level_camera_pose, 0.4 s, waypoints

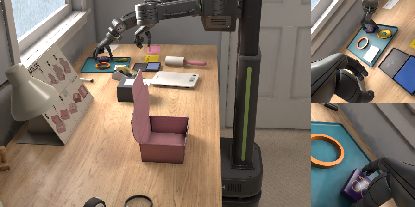R -312 821 2357, -1 100 -1, -97 -1 -24, 78, tips 13 -6 104, 20 85 106, 5 85 105, -9 34 55, -18 33 50. L -70 681 2141, 17 98 -6, 93 -18 -31, 29, tips 12 -19 104, 20 -60 105, 6 -60 105, -8 -34 56, -18 -33 50. Base. Camera 1590, -1 43 90, 100 2 0
R422705839499600499403499476078t500500500i500500500m500500500r500500500l500500500 L482670785517598494593482469029t500500500i500500500m500500500r500500500l500500500 B500500500

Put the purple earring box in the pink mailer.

R422706839498600499403498476069t500506500i500496500m500495500 Lr500500499
